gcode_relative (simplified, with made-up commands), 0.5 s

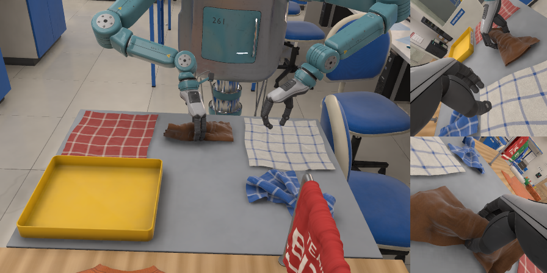R 454 -62 17, 6 2 -100, 93 37 6, 34, tips 16 23 124, 22 73 125, 4 70 125. L 477 172 103, 10 -1 -100, -45 89 -5, 30, tips 15 -24 124, 21 -69 125, 4 -69 125. Base. Camera 1446 62 685, -82 -8 -56, -13 99 5

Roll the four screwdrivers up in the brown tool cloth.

T1 G91 G1 X-0.8 Y-0.4 Z0.2 A0.0 B0.0 C0.0 S31.3
T1 M100 (thumb) -0.3 -2.4 0.6
T2 G91 G1 X0.0 Y0.0 Z0.0 A0.0 B0.0 C0.0 S29.9
